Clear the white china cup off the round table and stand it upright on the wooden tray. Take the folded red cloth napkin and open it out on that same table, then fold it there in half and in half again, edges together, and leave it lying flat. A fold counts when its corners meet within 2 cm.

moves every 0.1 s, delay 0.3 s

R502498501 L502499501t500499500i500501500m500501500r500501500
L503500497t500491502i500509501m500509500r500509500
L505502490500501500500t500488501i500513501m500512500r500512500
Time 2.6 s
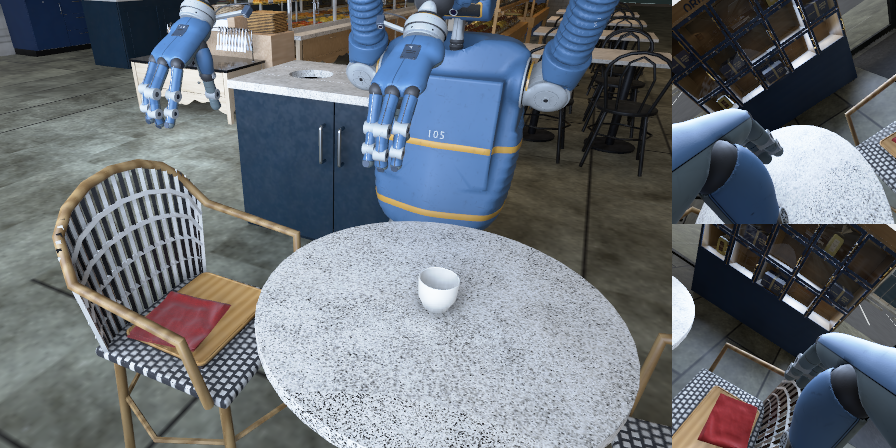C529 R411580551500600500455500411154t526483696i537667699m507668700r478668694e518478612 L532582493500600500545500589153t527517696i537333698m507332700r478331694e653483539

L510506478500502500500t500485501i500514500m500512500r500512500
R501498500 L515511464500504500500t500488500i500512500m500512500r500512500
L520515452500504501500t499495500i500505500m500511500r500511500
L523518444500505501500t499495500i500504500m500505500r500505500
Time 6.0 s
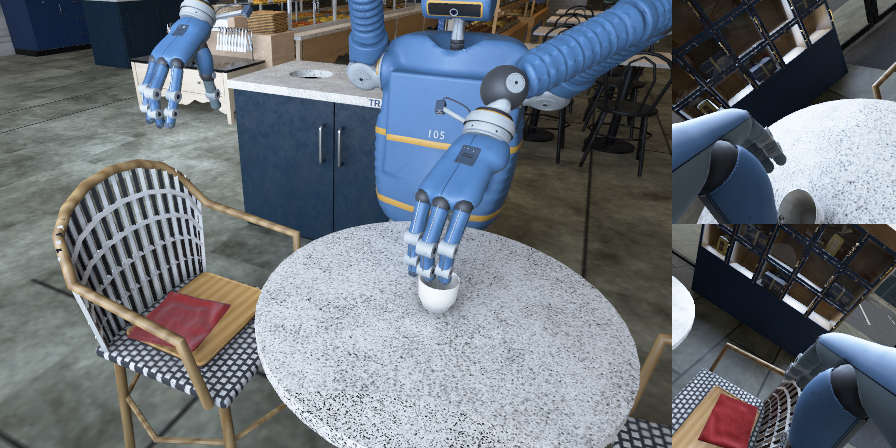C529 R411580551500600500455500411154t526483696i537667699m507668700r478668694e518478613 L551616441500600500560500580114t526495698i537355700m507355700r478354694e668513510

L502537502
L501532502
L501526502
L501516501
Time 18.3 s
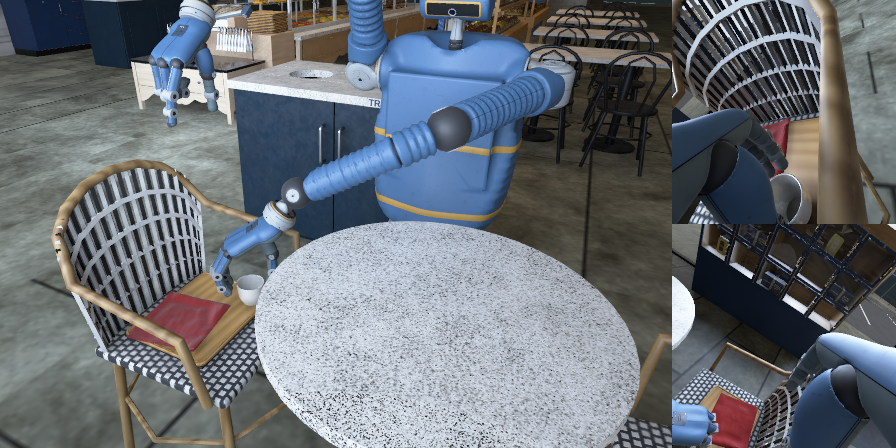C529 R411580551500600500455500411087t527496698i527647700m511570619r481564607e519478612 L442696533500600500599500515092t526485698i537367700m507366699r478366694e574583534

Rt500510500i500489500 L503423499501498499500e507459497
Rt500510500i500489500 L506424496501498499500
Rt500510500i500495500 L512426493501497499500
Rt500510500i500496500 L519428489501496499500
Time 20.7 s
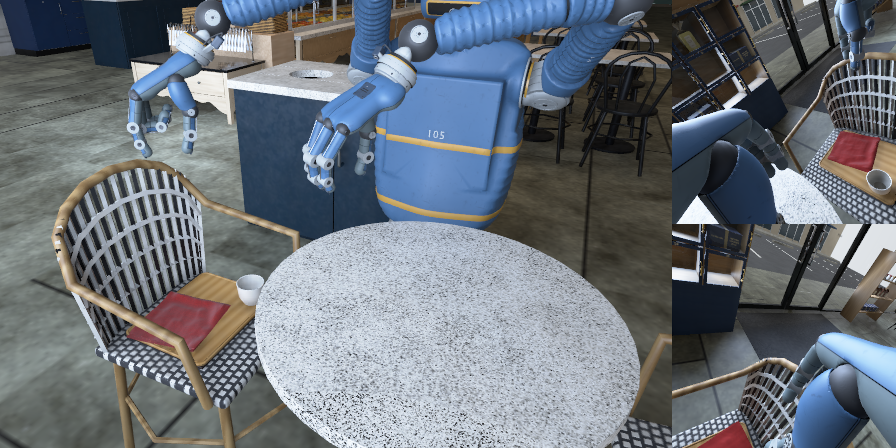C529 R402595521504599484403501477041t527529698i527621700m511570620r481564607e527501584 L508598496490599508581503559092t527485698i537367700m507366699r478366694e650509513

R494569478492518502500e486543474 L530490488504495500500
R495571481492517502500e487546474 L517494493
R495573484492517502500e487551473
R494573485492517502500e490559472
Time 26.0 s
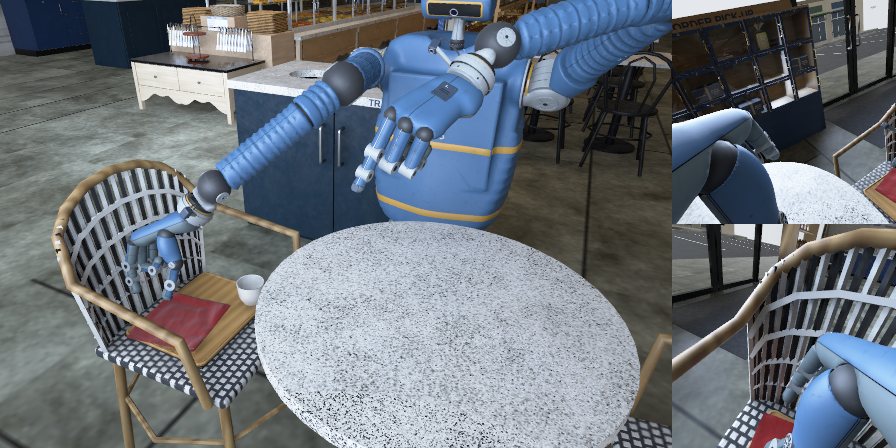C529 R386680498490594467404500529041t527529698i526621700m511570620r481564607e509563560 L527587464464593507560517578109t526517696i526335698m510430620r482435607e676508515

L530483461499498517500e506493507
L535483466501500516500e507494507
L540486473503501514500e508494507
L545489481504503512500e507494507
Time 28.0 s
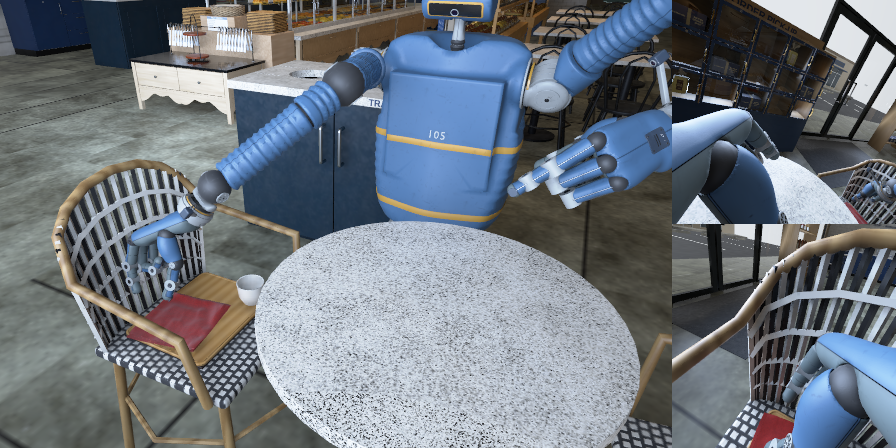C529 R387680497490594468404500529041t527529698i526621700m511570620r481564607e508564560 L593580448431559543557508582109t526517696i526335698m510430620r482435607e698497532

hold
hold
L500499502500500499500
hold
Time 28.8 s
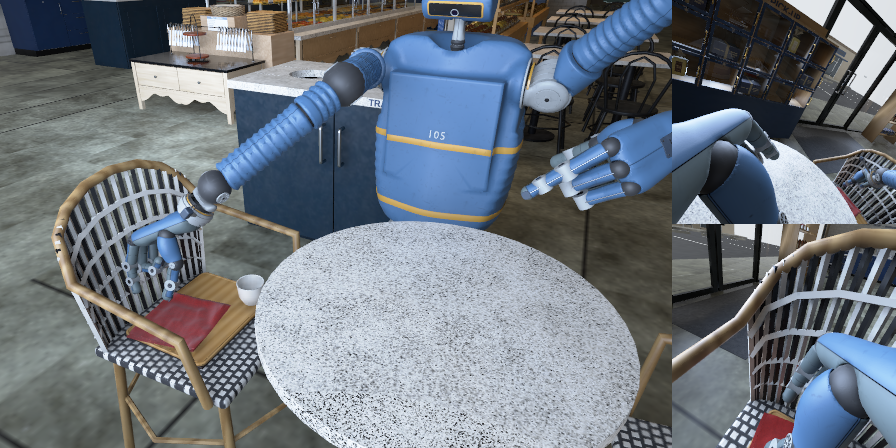C529 R387680497490594468404500529041t527529698i526621700m511570620r481564607e508564560 L599581451434557549560500580109t526517696i526335698m510430620r482435607e698496532

hold
hold
hold
R499504500 Lt500485502i500509502
R497511498 Lt500481502i500512502
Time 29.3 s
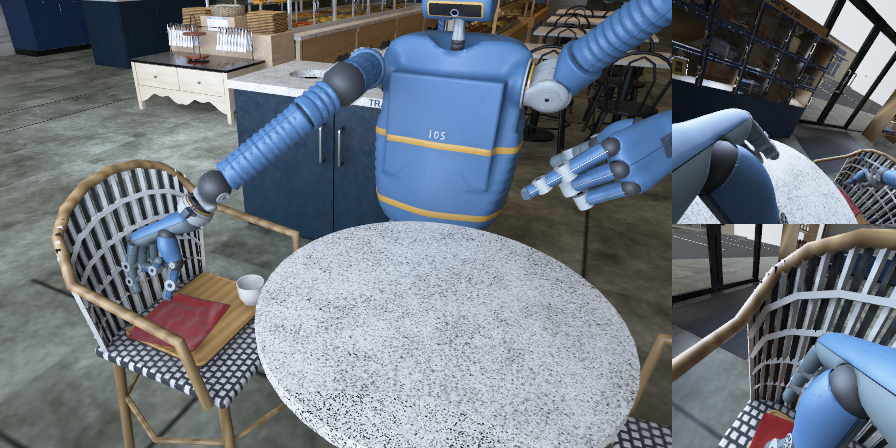C529 R387680497490594468404500529041t527529698i526621700m511570620r481564607e509564560 L599581451434557549560500580109t526517696i526335698m510430620r482435607e698496532

R494523496 Lt500484501i500511500
R492533493 Lt500489500
R492541493 Lt500488500i500501498
R492543493 Lt500487500i500507499
R495541495 Lt500489500i500511500
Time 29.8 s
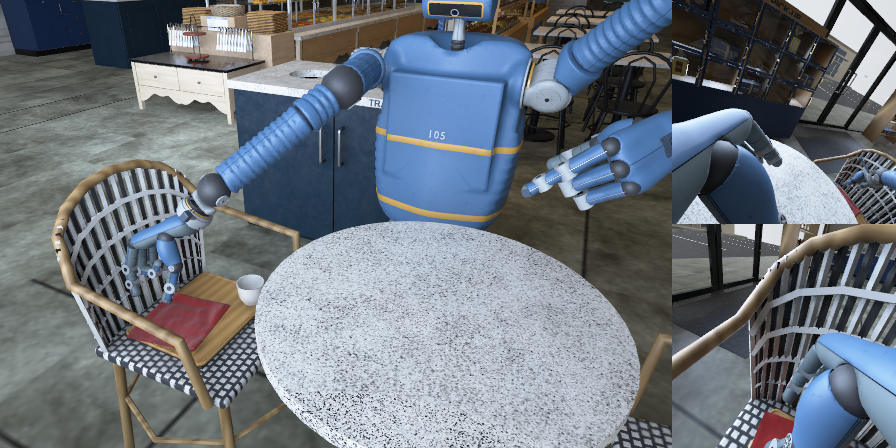C529 R386683496490594468404500529041t527529698i526621700m511570620r481564607e507567560 L599581451434557549560500580083t527499698i527350702m510430620r482435607e698496532

R496537498 Lt500492500i500510500
R499530500 Lt500498500i500511500
R500523501 Lt500498500i500504500
R500514501 Li500504500
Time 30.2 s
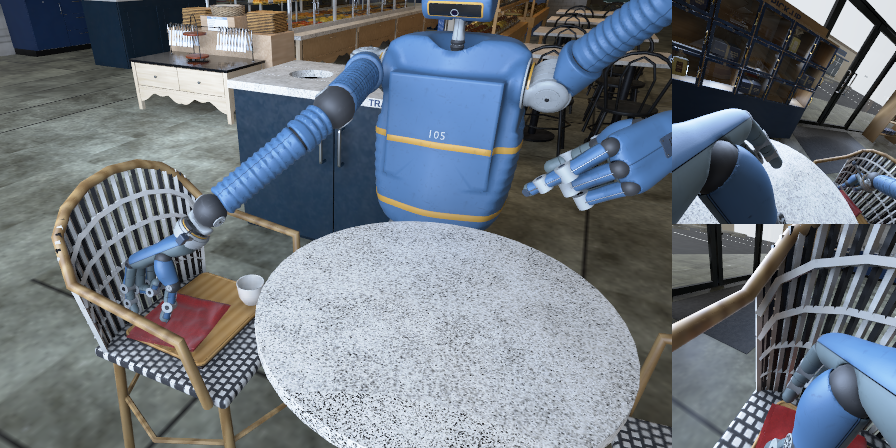C529 R383697494490594468404500529041t527529698i526621700m511570620r481564607e502580562 L599581450434557549559500580065t527485698i527358700m510430620r482435607e698496532

Lt500500499
Lt500494500i500508500m500500497r500500497
Lt500499500i500501500m501500500r500500499
Lt500492500i500507500m500500498r500500498
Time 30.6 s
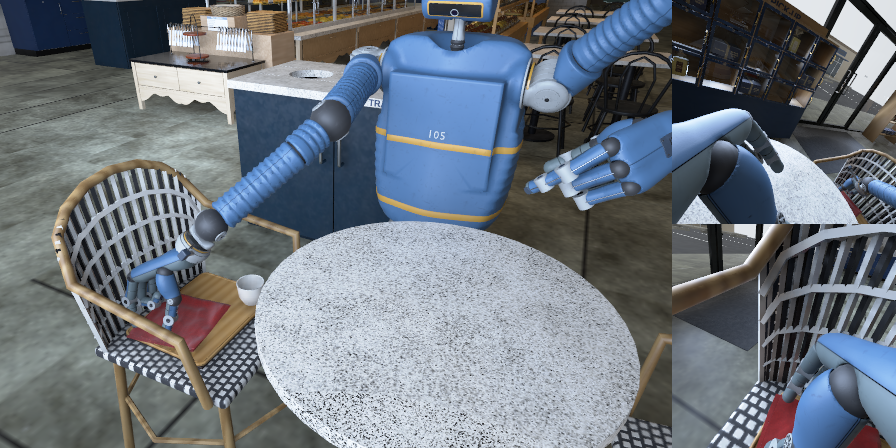C529 R383706493490594468404500529041t527529698i526621700m511570620r481564607e500588563 L599581451434557549560500580057t527481698i527367700m510430620r482435607e698496532

Lt500502500i500499500m500500502r500500502
hold
hold
L499497502t500502500
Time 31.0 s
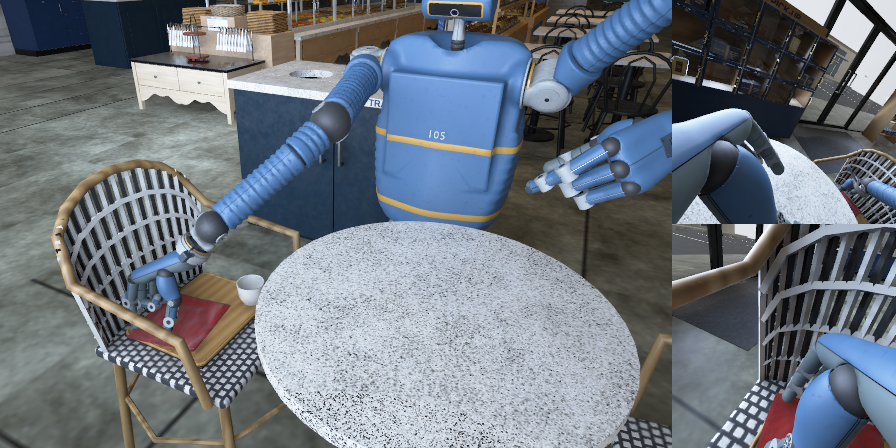C529 R383706493490594468404500529041t527529698i526621700m511570620r481564607e500589563 L599581451434557549560500580050t527477698i527372700m511430618r482435605e698496532

L499497503i500499500
hold
hold
hold
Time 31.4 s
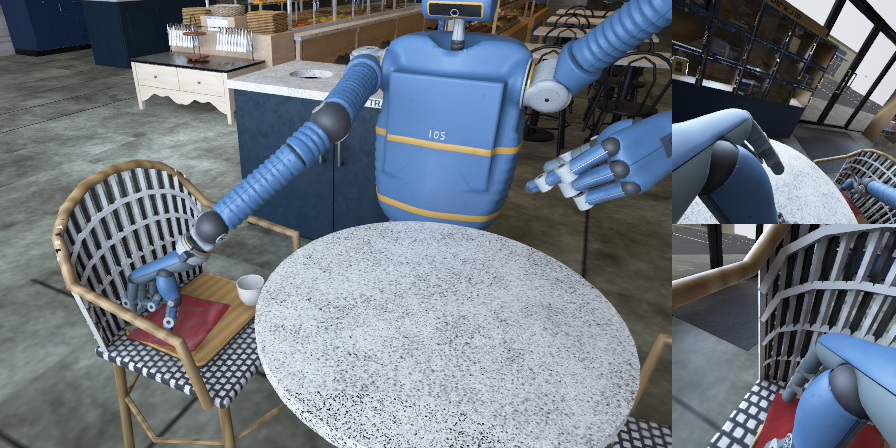C529 R383706493490594468404500529041t527529698i526621700m511570620r481564607e500589563 L599581451434557549560500580053t527479698i527371700m511430620r482435607e698496532

hold
R500501502
R500503502
R500505502
R500505501
R500505501
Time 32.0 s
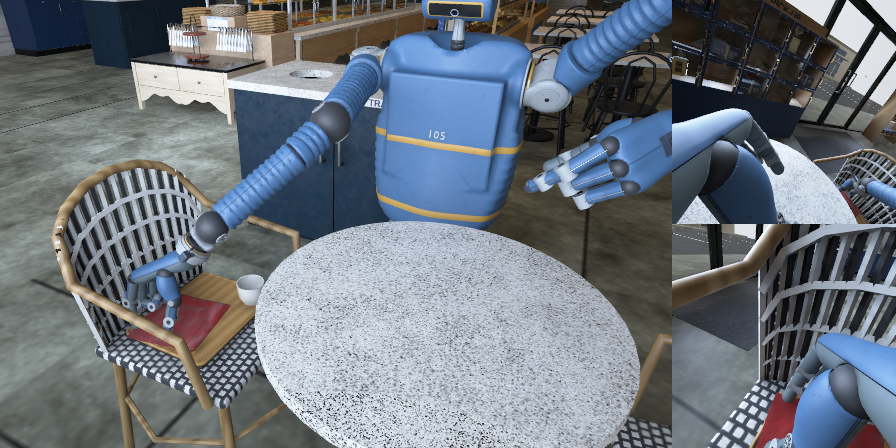C529 R383706493490594468404500529041t527529698i526621700m511570620r481564607e500589563 L599581451434557549560500580054t527480698i527370700m511430620r482435607e698496533

R500505501
hold
hold
hold
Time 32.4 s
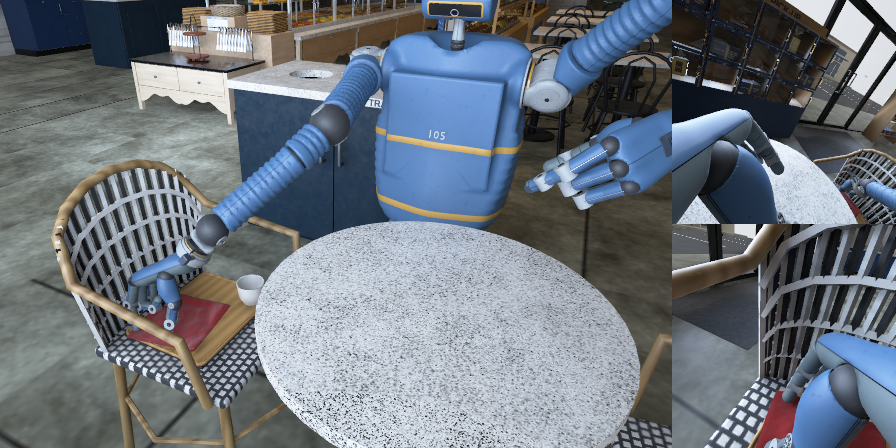C529 R383709493490594468404500529041t527529698i526621700m511570620r481564607e500591563 L599581451434557549560500580054t527480698i527370700m511430620r482435607e698496533

R502501501t499508500i500495500
R503500501
R504500501t499508500i500494500
R504500501t500506500i501494500
R504500501i501494500
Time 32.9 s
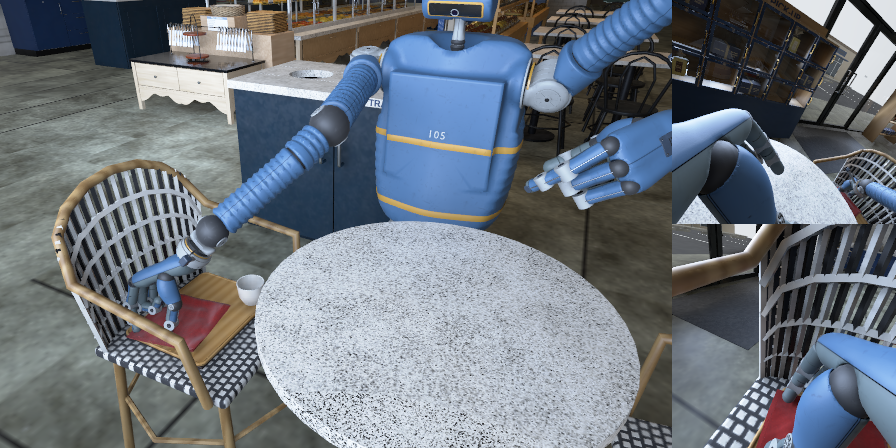C529 R383709493490594467404500529040t527530698i526620700m511570620r481564607e500592564 L599581451434557549560500580054t527480698i527370700m511430620r482435607e698496532

R504500501t500507499i500494499m500500499r500500499
Rt500514497i501488497m500500495r500500496
Rt501517497i502486497m500499495r500500495
Rt500509498i501492499m500499495r500500495
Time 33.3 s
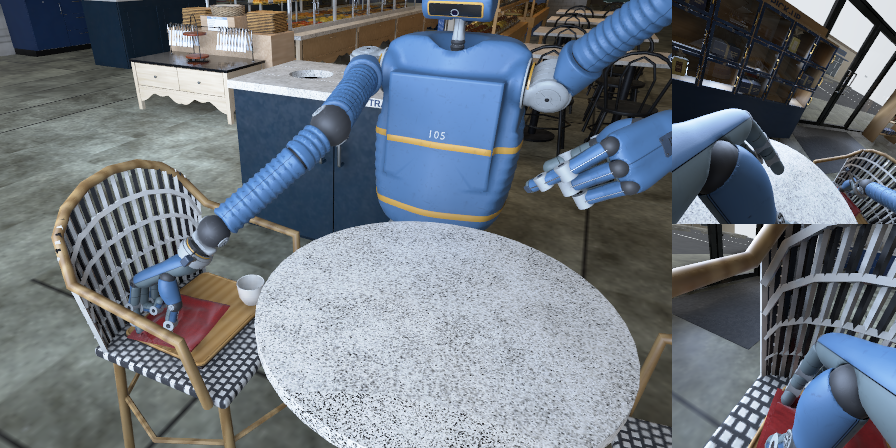C529 R384709493490594467404500529028t527538698i528613700m511570620r481564607e500592563 L599581451434557549560500580054t527480698i527370700m511430620r482435607e698496532

Rt500501500i500499500m500500495r500500495
Rt499497501i499503501m500500495r500501495
Rt499497501i499504501m500500495r500501496
Rt499497501m500500495r500501496
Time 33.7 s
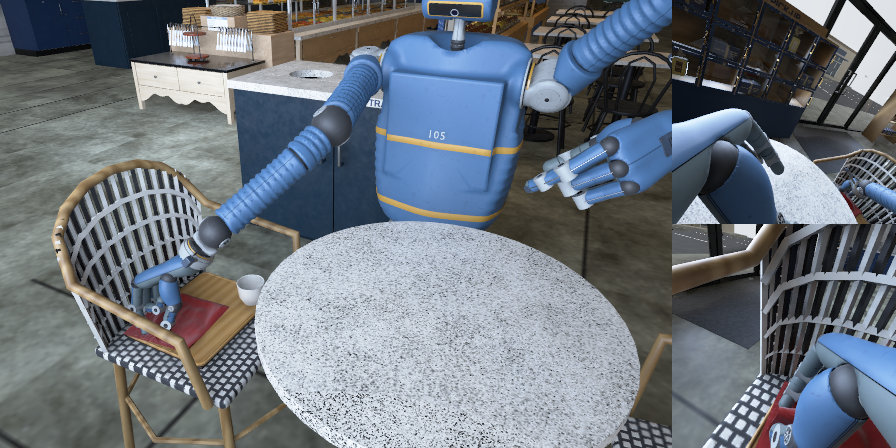C529 R385710493490594468404500529006t528553696i529600697m511569614r481565601e501592563 L599581451434557549560500580054t527480698i527370700m511430620r482435607e698496532

Ri499502501m500501498r500501498
Rt500497501i500502501m500501502r500501501
Ri500502501m500500505r500500504
Rm500500506r500499505
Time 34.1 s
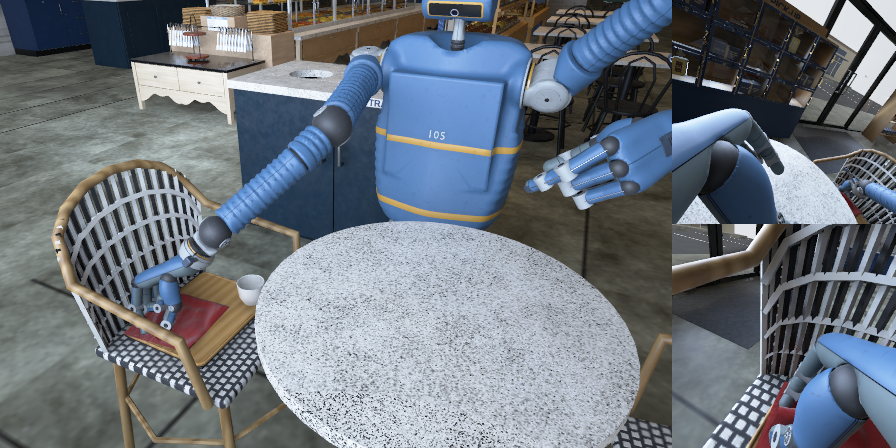C529 R385709493490594468404500529010t527550696i528603699m511569607r481566596e501592563 L599581451434557549560500580054t527480698i527370700m511430620r482435607e698496532

Rm500500505r500499505
Rm500500504r500499504
Rm499500503
Rt499498501m499500503r500500502
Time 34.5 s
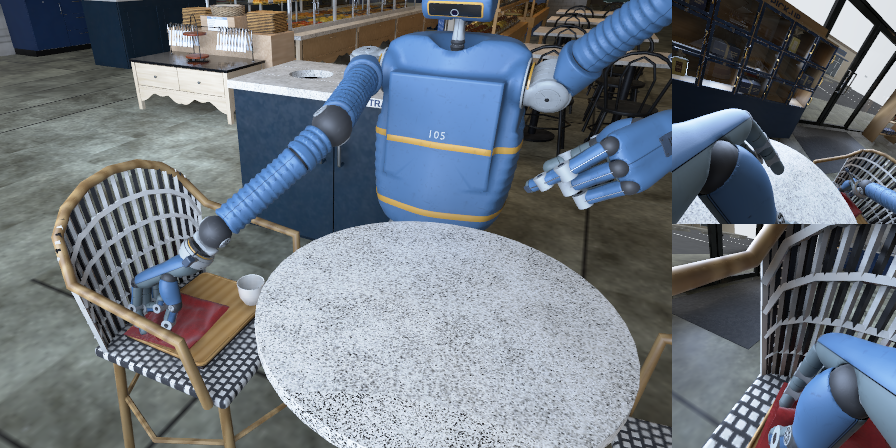C529 R385709493490594468404500529014t527548697i528605700m511570611r481566599e501592563 L599581451434557549560500580054t527480698i527370700m511430620r482435607e698496532

Rr500500502
hold
Rm500501501
Rr500500501
hold
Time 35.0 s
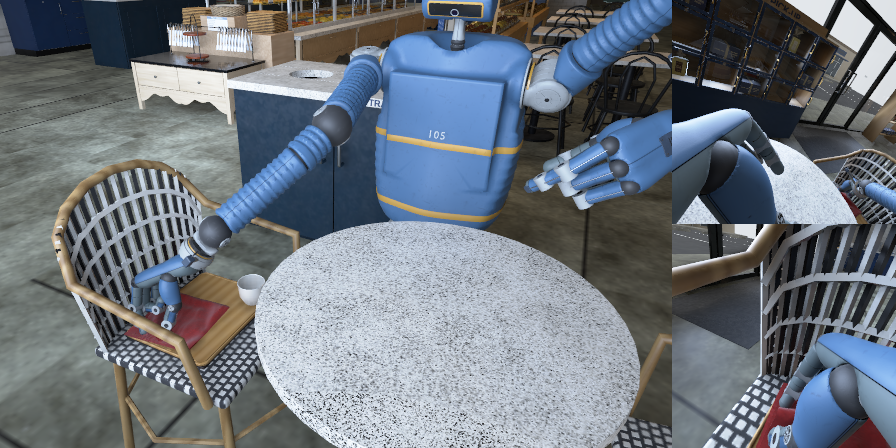C529 R385709493490594467404500529015t527547698i528606700m510569616r481565604e501592563 L599581451434557549560500580054t527480698i527370700m511430620r482435607e698496532

Rm500500501
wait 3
R502500501t500505499i500495499
R503501501t501513497i501487497m500500496r500500496
R504501500t502520494i503480494m500500495r500500495
R504500501t502519494i503482495m500500495r500500495
R504498500t500507498i501494499m500500495r500501495
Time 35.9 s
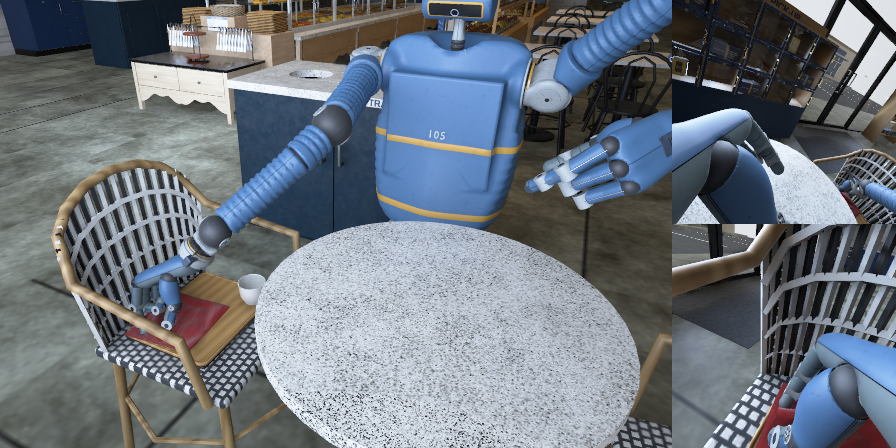C529 R385709493490594467404500529012t527549698i529603699m511570617r481565605e501591563 L599581451434557549560500580054t527480698i527370700m511430620r482435607e698496532

Rt499496502i499505502m500500495r500501496
R502497500t499498502i499504502m500500495r500501496
R501498501t499499501i499502501m500500495r500501496
Rt500502500i500499500m500500495r500501496
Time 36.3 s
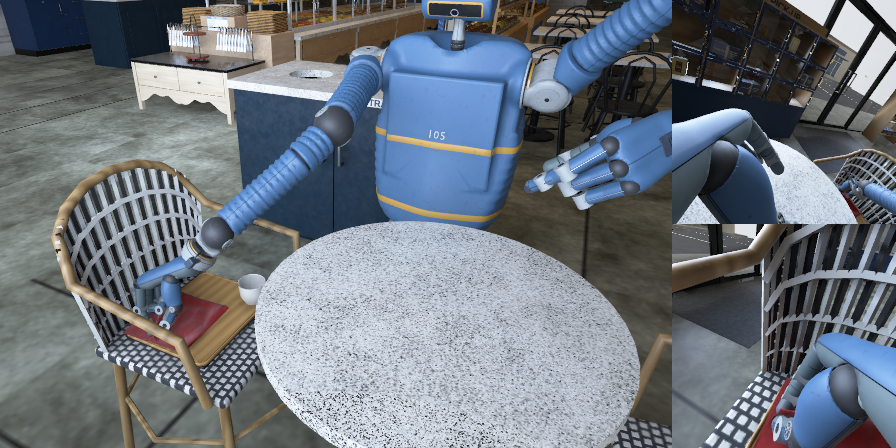C529 R387710492490594468404500529000t528563694i531589696m511570610r481566597e502592563 L599581451434557549560500580054t527480698i527370700m511430620r482435607e698496532

Rt500502500i500497500m500501496r500501496
Rr500502497
Rt500502500m500502498
Rt500502500i500498500
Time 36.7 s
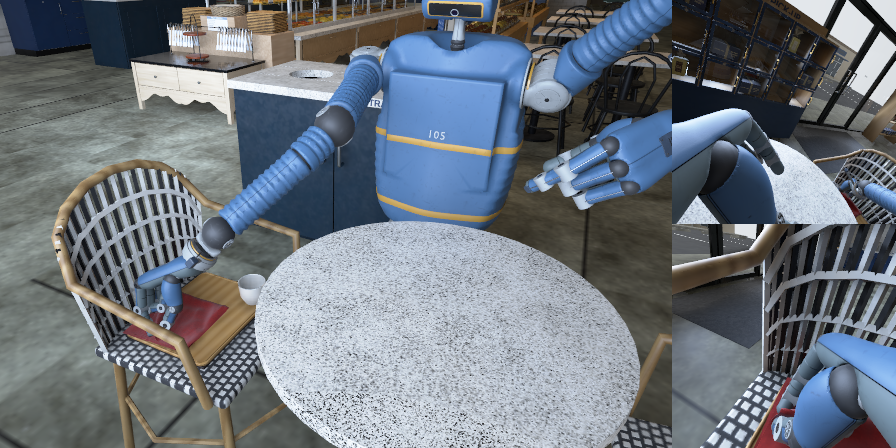C529 R387710492490594468404499529000t528562695i530591697m511570604r481567592e503592563 L599581451434557549560500580054t527480698i527370700m511430620r482435607e698496533

Rt500503500
R499499502i501497499
Rt500503499i501496499
Rt500503499
hold
R500499502
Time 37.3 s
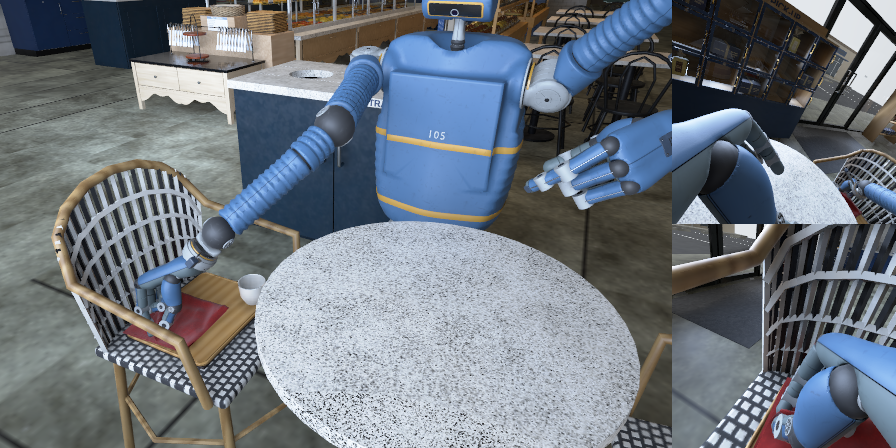C529 R387710492490594468404500529000t528564696i531589698m511572601r481569590e503592563 L599581451434557549560500580054t527480698i527370700m511430620r482435607e698496533

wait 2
Rt500506498i501494498
Rt500508497i501492497
Rt500511497i501490497
Rt500508498i501492498
Rt500506498i501494498
Rt500509497i501491497
R501495502t501513496i502488496
R503488503t501515495i503485495
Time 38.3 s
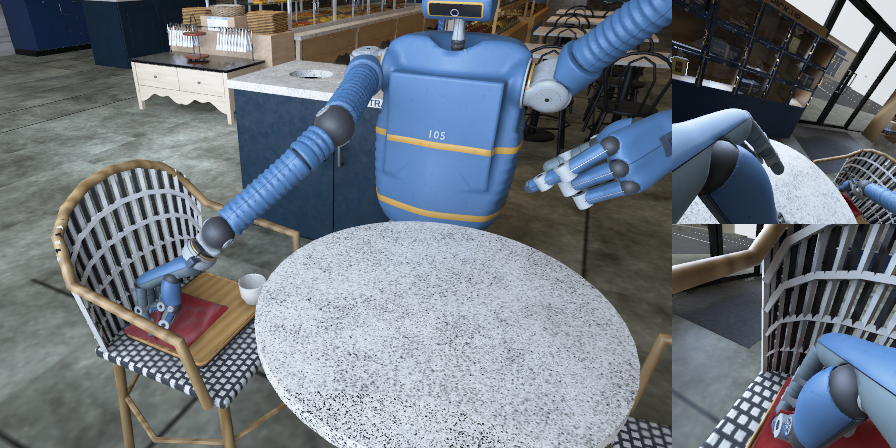C529 R387710492490594468404500529000t528564696i530589698m511572601r481569590e503592563 L599581451434557549560500580054t527480698i527370700m511430620r482435607e698496532

R506477503t500514495i502487495
R508465503t500511497i501489497
R509460504t500513496i501487496
R509464504t501516495i503485495
R506473504t501519493i503482493
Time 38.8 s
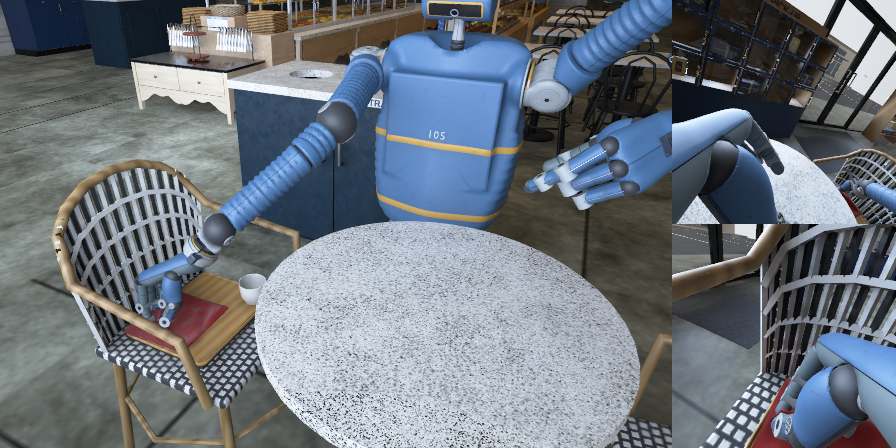C529 R388706493490594467404499529000t528565696i530589698m511572601r481569590e504589562 L599581451434557549560500580054t527480698i527370700m511430620r482435607e698496532

R504484502
Ri503481493
Rt501517494i503484494
Rt500510497i501490497m500500499r500501499
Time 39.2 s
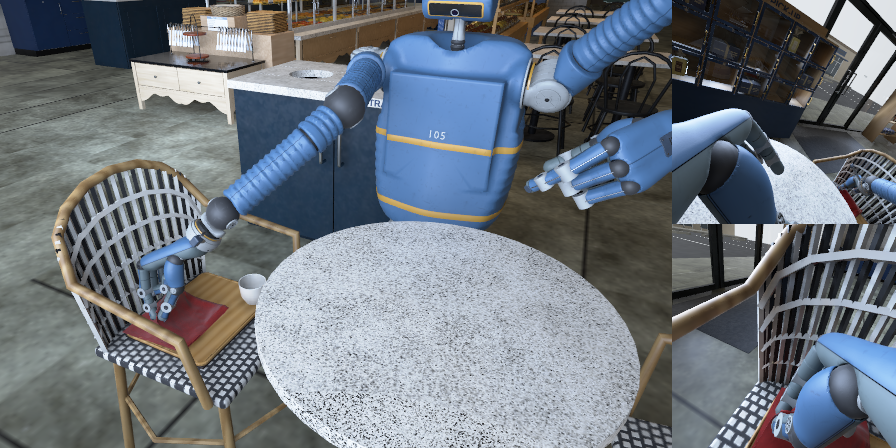C529 R390696494489594467404499529000t528565697i530588699m511572601r481569590e509578560 L599581451434557549560500580054t527480698i527370700m511430620r482435607e698496532

Rt500506498i501494498
hold
Rt500507498
Rm500500501r500499501
hold
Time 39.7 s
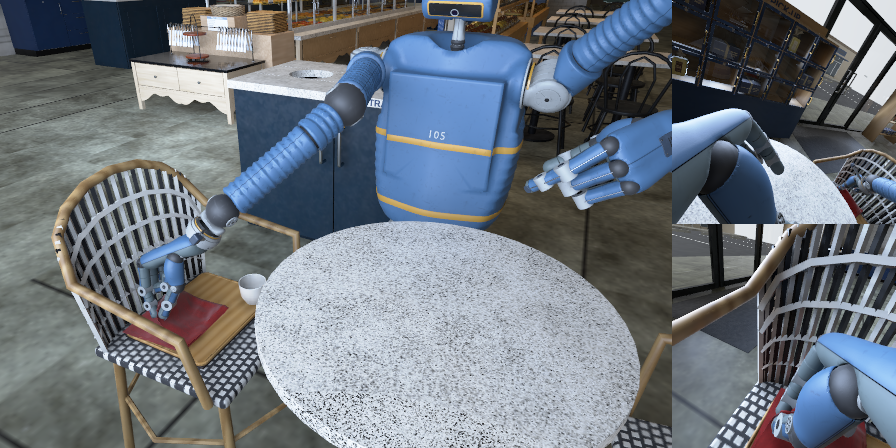C529 R391695494490594468404500529000t528564697i530588699m511572600r481570589e510576560 L599581451434557549560500580054t527480698i527370700m511430620r482435607e698496532

hold
R501493502i501493498
R502486503
R504475504
R505465506501500500500t500510497i501491497
R507454507502499499500t500508497i501492497
R509443508t501511497i502490497
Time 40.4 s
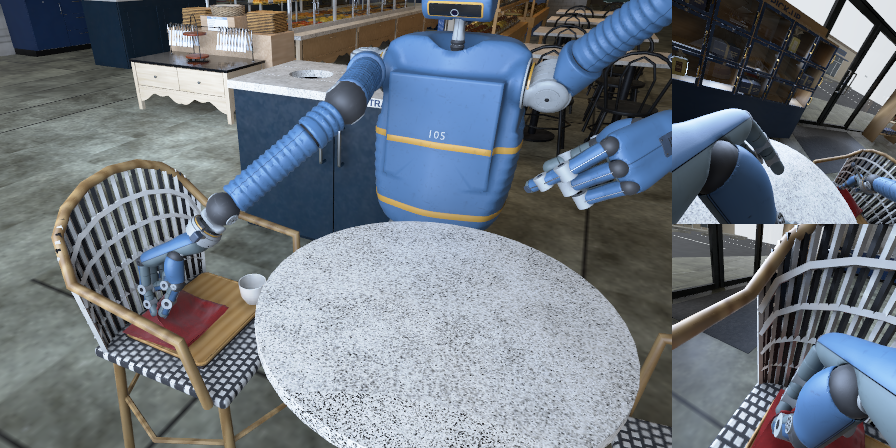C529 R391693494490594467404499529000t528564697i530589699m511572601r481569590e510575559 L599581451434557549560500580054t527480698i527370700m511430620r482435607e698496533

R511434508503499499500t500513496i502487496
R512429509503499498500t501515495i503485495
R512426509503499498500t501518493i503482493
R512425510503498498500t501521492i503480492e506442513
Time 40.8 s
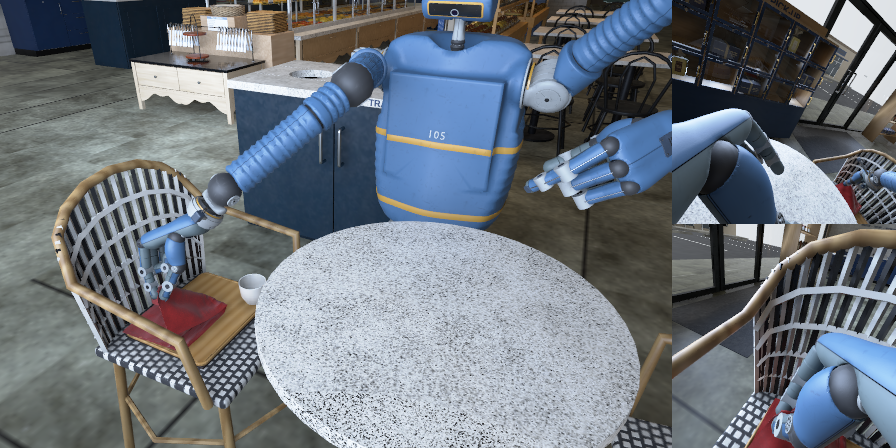C529 R393679496490594468404499528000t528564697i530589699m511572601r481569590e514564559 L599581451434557549560500580054t527480698i527370700m511430620r482435607e698496532

R511424510503498498500e500438518
R511423509504498498500e495436523
R511423509504496498500e494438526
R511423508504494499500e493440529
